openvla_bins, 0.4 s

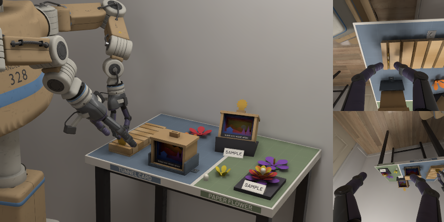R -123 65 1411, 52 63 58, -62 -20 76, 102, tips 0 -60 146, 0 59 147. L -157 79 1944, 11 96 26, 50 -28 82, 23, tips 0 20 146, 0 -19 146. Base. Camera 807, 3 -94 -34

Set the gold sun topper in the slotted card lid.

128 128 128 128 128 128 207 128 128 128 128 128 128 128 135 131 128 128 129 47 128 128 128 128 128 128 128 128 128
